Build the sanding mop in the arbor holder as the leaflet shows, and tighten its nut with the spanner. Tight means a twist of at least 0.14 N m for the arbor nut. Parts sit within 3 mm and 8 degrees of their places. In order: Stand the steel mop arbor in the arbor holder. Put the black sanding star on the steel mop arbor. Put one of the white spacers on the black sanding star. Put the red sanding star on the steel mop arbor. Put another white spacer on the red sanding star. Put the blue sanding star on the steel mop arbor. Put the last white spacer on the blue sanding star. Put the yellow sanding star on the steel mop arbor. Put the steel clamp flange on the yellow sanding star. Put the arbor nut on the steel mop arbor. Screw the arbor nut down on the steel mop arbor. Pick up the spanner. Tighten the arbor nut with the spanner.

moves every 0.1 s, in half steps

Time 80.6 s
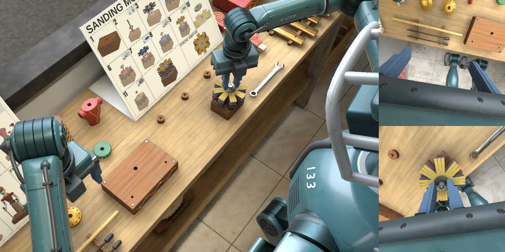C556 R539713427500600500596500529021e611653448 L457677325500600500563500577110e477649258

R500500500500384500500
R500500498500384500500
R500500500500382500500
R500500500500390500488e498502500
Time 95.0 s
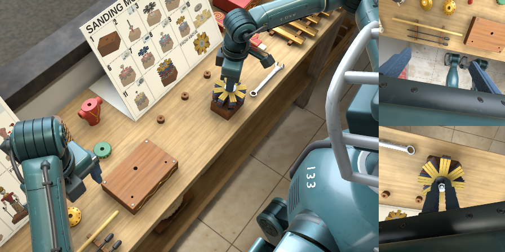C556 R539713427500600500465500406012e610650447 L457677325500600500563500577110e477649258

R502500502500618500500
R502500500502618500500
R500500500502618498500e498488498
R500500500502616498500
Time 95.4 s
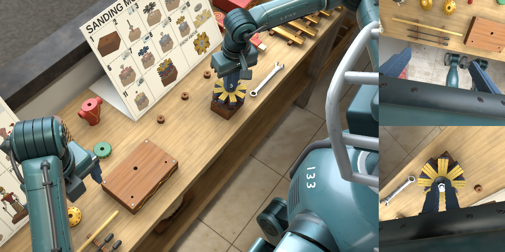C556 R539713427500600500405500467012e610648447 L457677325500600500563500577110e477649258

R500500500502618500500
R502500500500616500500e502490498
R502500500500610500500
R500500500500568500500
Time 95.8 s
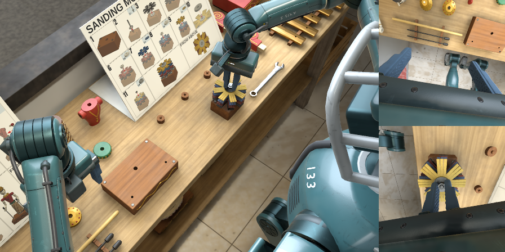C556 R539713427500600500411500546012e610646446 L457677325500600500563500577110e477649258

hold
R500500500500504500500
hold
hold
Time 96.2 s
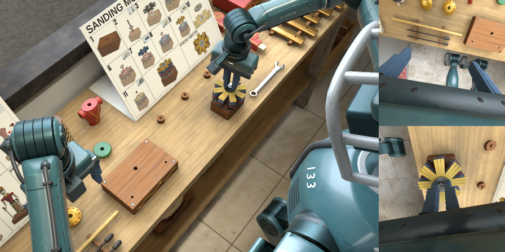C556 R539713427500600500413500550012e610646446 L457677325500600500563500577110e477649258

R500500500500500500514
R500500500500492500509
R500500500500452500500
R500500500500408500500e500502500
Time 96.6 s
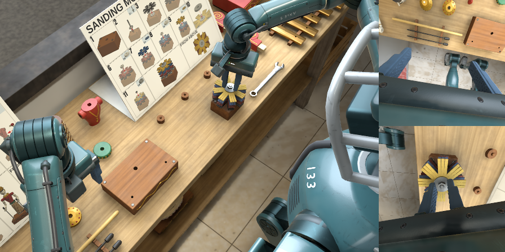C556 R539713427500600500404500527021e610647447 L457677325500600500563500577110e477649258

R500500500500386500500
R500500500500384500500
R500500500500384500500
R500500500500384500500
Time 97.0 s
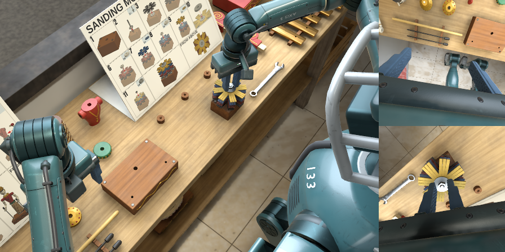C556 R539713427500600500417500444021e610649447 L457677325500600500563500577110e477649258

R500500500500382500500e498502500
R500500500500384500500
R500500500500382500500
R500500500500382498500
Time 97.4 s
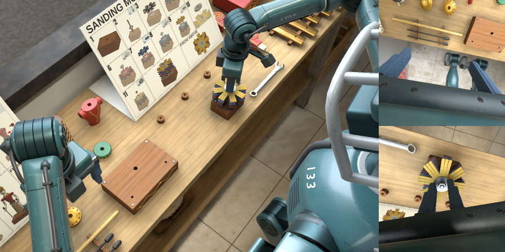C556 R539713427500600500479500402021e610650447 L457677325500600500563500577110e477649258

R500500500500382498500
R500498500498382500500e500502500
R500500500498384500500
R500500500500382500500
